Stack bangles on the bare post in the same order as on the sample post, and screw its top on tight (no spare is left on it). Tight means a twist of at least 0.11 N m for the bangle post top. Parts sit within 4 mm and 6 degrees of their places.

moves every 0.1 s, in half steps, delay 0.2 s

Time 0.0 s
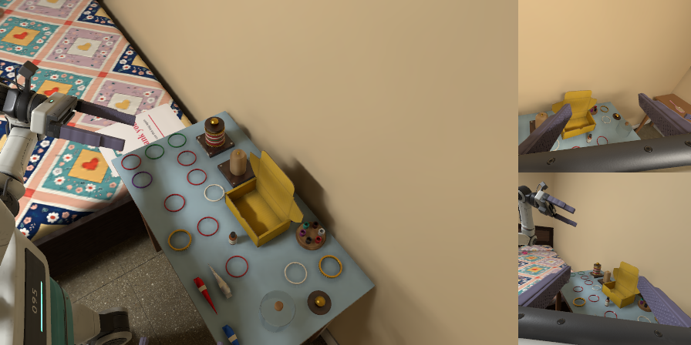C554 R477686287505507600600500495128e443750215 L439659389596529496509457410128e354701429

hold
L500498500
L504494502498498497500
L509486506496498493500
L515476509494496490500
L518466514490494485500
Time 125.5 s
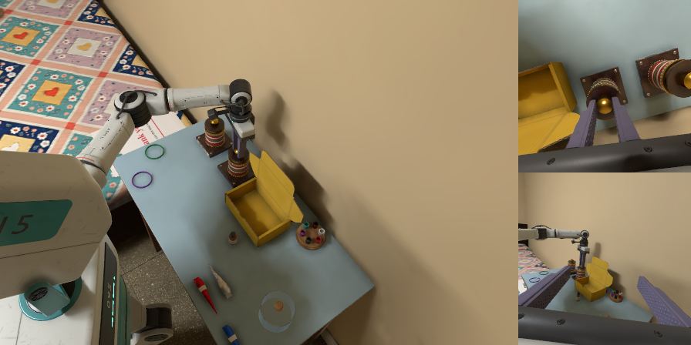C554 R508686280519507598598500481128e463750213 L500749449500600500457500590029e426689437

hold
hold
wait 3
L500500500500492500500
L500500500500476500500
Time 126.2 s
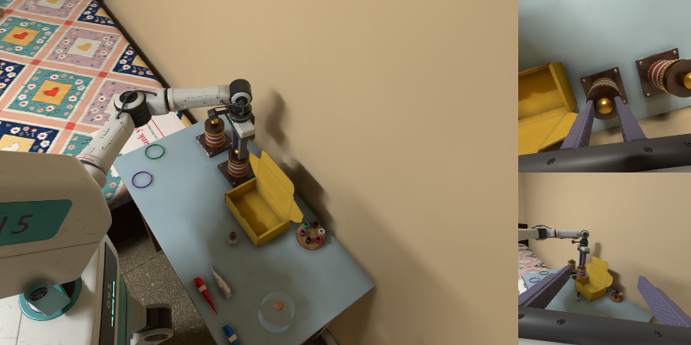C554 R508686280519507598598500481128e463750213 L500749449500600500457500590039e426689437

L500500500500450500500
L500500500500420500500
L500500500500400500500
L500500500500394500500
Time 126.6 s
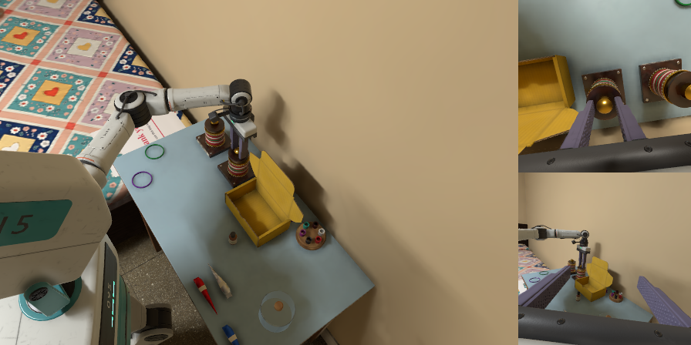C554 R508686280519507598598500481128e463750213 L500749449500600500439500579039e426689437

L500500500500394500500
L500500500500392500500
L500502500500392500500e498496501
L500502500500394500500
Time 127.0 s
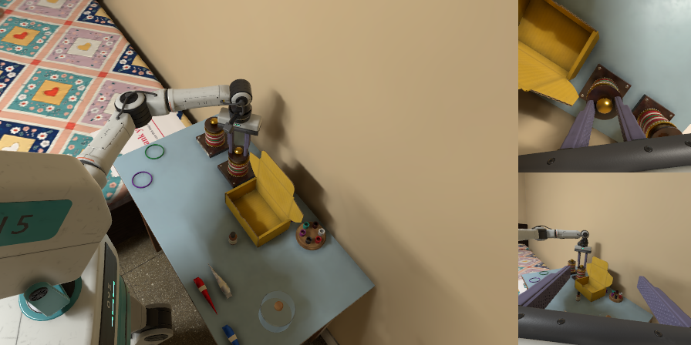C554 R508686280519507598598500481128e463750213 L500749449500600500401500514039e427690436

L500500500499394498500
L500500500500392500500
L500500500500392500500
L500500500500394500500
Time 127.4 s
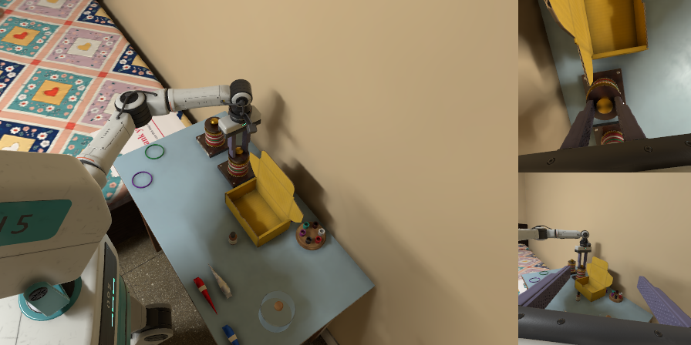C554 R508686280519507598598500481128e463750213 L500749449500600500422500437039e426689437

L498500501500394500500
L500500500500392500500
L500500500500392500500e498496501
L500500500500392500500
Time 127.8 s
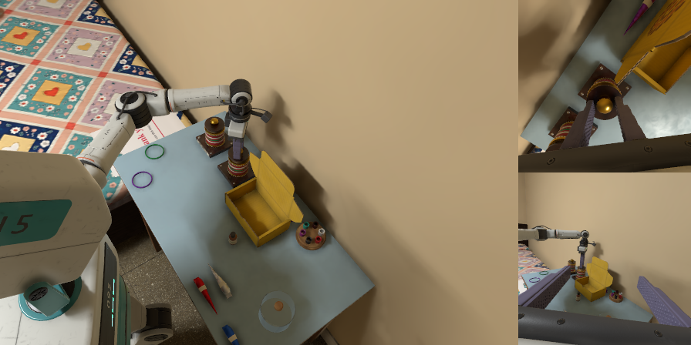C554 R508686280519507598598500481128e463750213 L500749449500600500493500400039e427690436

L501498502502402499500
L500500500500420500500
L500500500500446500500
L500500500500476500500
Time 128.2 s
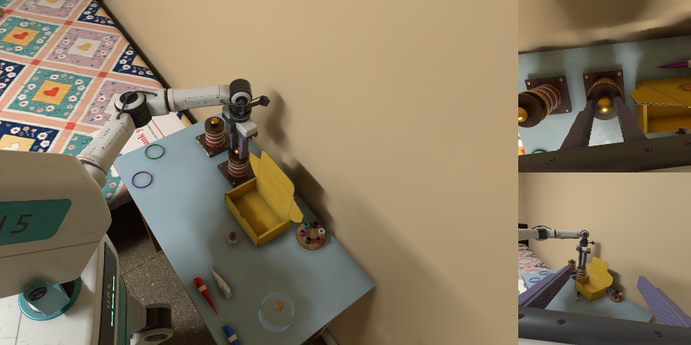C554 R508686280519507598598500481128e463749213 L500749450500600500566500425039e426690437

hold
hold
L500500500500500500481
hold
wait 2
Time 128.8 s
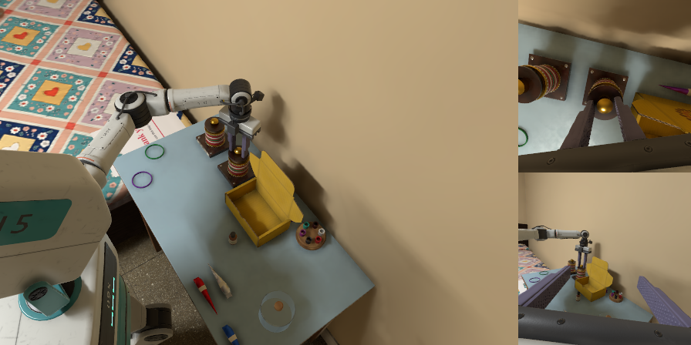C554 R508686280519507598598500481128e463749213 L500749450500600500583500444039e426690437

hold
hold
L500500500500518500500
L500500500500546500500
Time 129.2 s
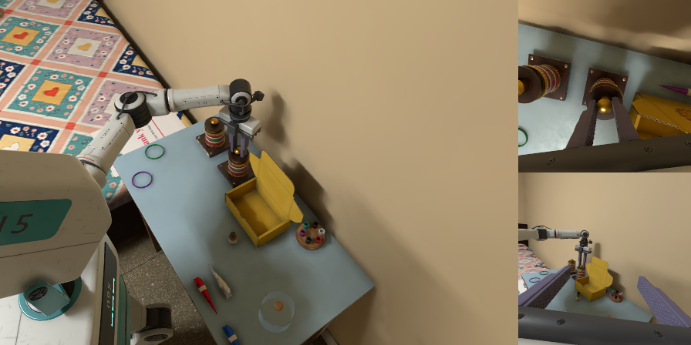C554 R508686280519507598598500481128e463749213 L500749449500600500583500444029e426690437

L500500500500572500500
L500500500500592500500
L500500500500602500500
L500500500500604500500
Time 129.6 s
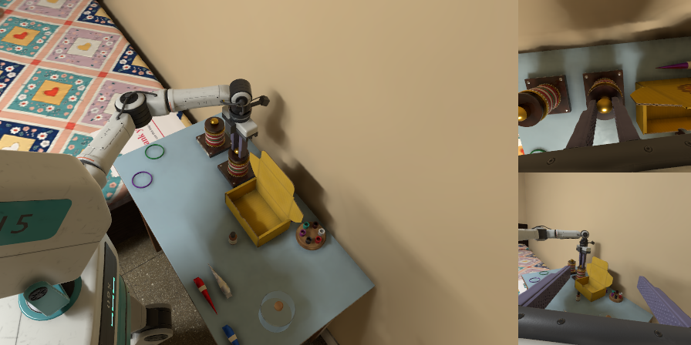C554 R508686280519507598598500481128e463749213 L500749449500600500553500415029e427690436

L500500500500604500500e498494501
L500500500500606500500
L500500500500606500500
L500500500500606500500
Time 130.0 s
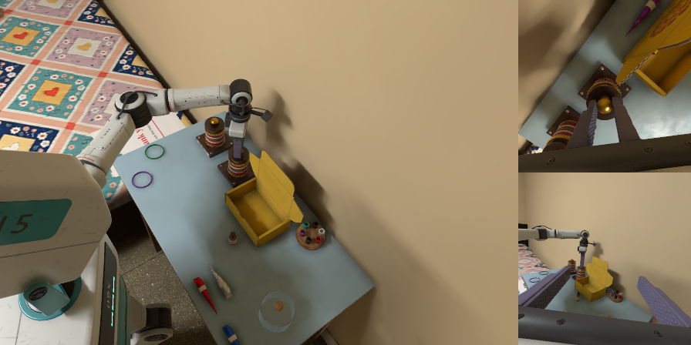C554 R508686280519507598598500481128e463749213 L500749449500600500477500403029e427689436

L500500500500606500500
L500500500500606500500
L500500500500604500500
L500500500500604500500
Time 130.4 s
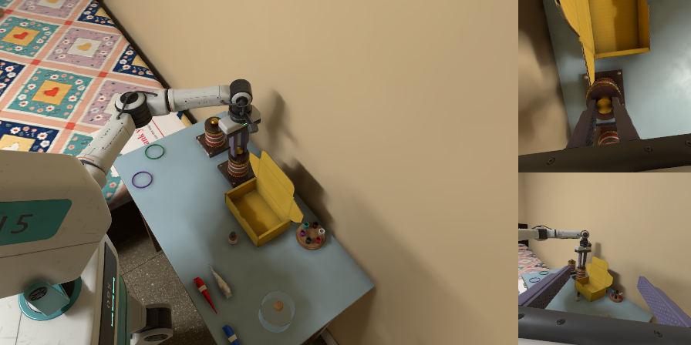C554 R508686280519507598598500481128e463749213 L500749449500600500414500450029e427690436

L500500500500596500500
L500500500500582500500
L500500500500568500500
Re502500499 L500500500500560500500e498492501
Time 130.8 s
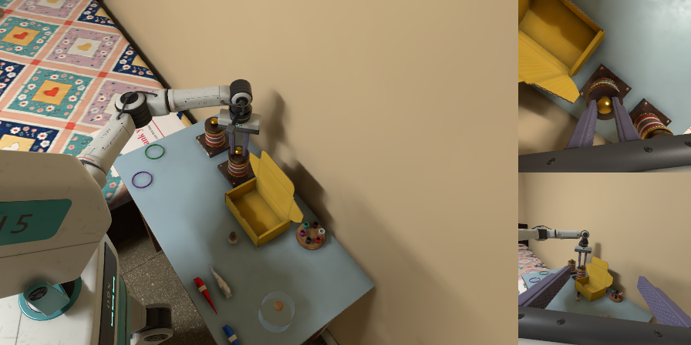C554 R508686280519507598598500481128e463749213 L500749449500600500402500521029e427690436

L500500500500552500500
L500500500500546500500
L500500500500542500500
L500500500500538500500
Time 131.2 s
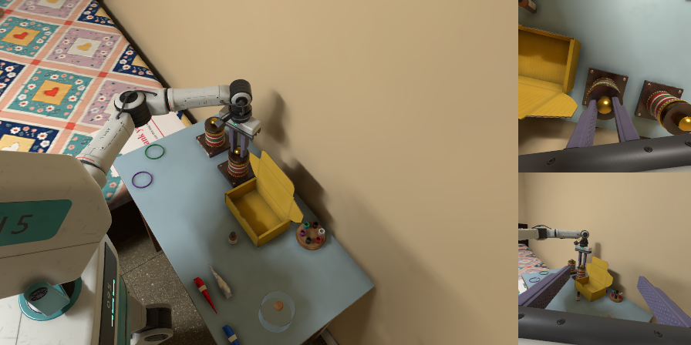C554 R508686280519507598598500481128e463750213 L500749449500600500419500559029e426689437

L500500500500528500500
L500500500500514500500
hold
hold
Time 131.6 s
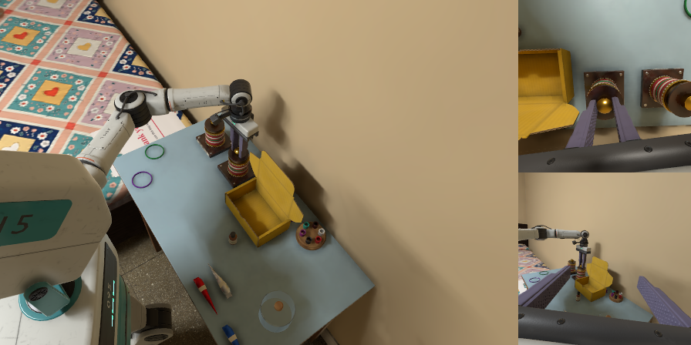C554 R508686280519507598598500481128e463750213 L500749449500600500435500576029e426689437

L500500500500514500500
L500500500500528500500
L500500500500534500500
L500500500500532500500
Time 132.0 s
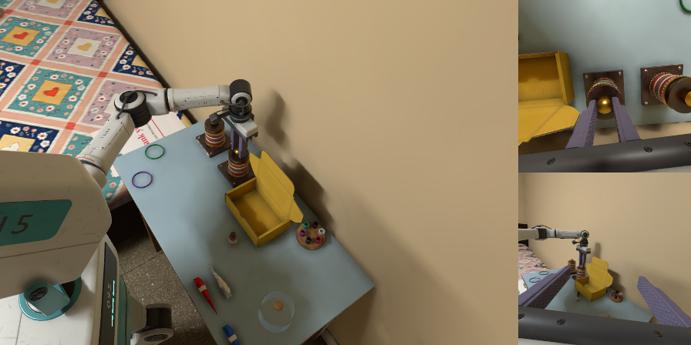C554 R508686280519507598598500481128e463750213 L500749449500600500441500581029e426689437

L500500500500518500500
L500500500500508500500
hold
hold
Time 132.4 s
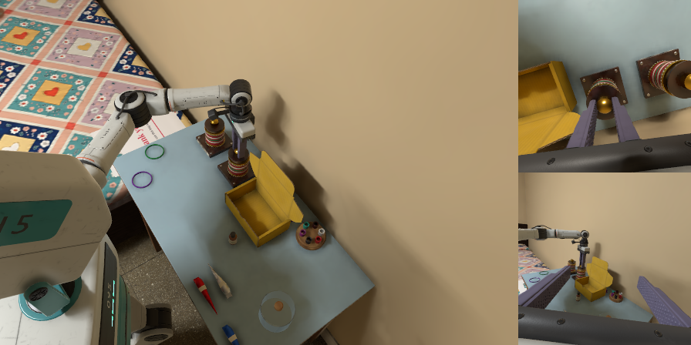C554 R508686280519507598598500481128e463750213 L500749449500600500456500590029e426689437

L500500500500502500516
hold
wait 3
L500500500500502500500
hold
